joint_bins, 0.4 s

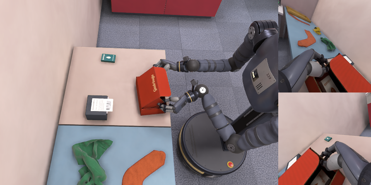R joints -7 10 -10 117 -23 -41 109, 556 -201 114, 79 49 -37, 53 -85 1, 2, tips 16 37 124, 25 56 127, 6 53 125, -10 43 56, -22 42 51. L joints 17 2 -59 99 -56 -88 150, 531 -4 110, 88 -29 -37, -31 -95 0, 2, tips 16 -40 124, 25 -58 127, 6 -55 125, -10 -43 56, -22 -42 51. Torso joints 718. Base. Camera 724 520 1134, -7 -50 -86, -100 3 6

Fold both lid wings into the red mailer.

129 131 126 127 134 127 126 16 128 120 130 130 137 131 128 133 130 128 128 128 128 128 128 128 128 128 128 128 128 128 0 128 128 128 128 128 128 128 128 128 128 128 128 128 128 128 128 128 128 128
